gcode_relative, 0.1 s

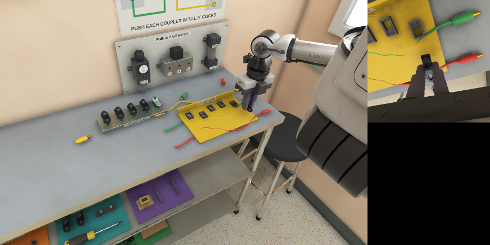R 652 -163 52, 0 0 -100, 10 -99 0, 14. Base. Camera 134 255 561, 68 -24 -69, -30 -95 3

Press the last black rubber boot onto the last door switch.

G91 G1 X2.9 Y5.9 Z3.6 A0.0 B0.0 C0.0 S0.0
